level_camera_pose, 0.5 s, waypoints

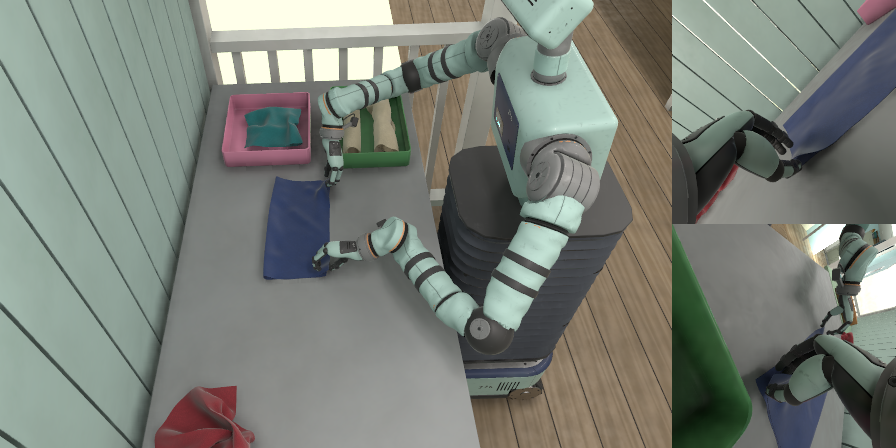R -41 1038 1045, -32 95 0, 26 8 -96, 20, tips 13 23 105, 18 56 105, 3 55 105. L -45 1040 749, -42 91 -1, 91 42 2, 18, tips 13 -24 104, 18 -55 105, 3 -55 105. Base. Camera 1067, -1 76 65, 100 2 0
R490760511468595500526508404020t500500500i500500500m500500500 L489760437458591499591542502018t500500500i500500500m500500500 B500500500

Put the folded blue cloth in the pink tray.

R492753511476597499519504402020i500501500 L496755435462593499593538502018m500500501
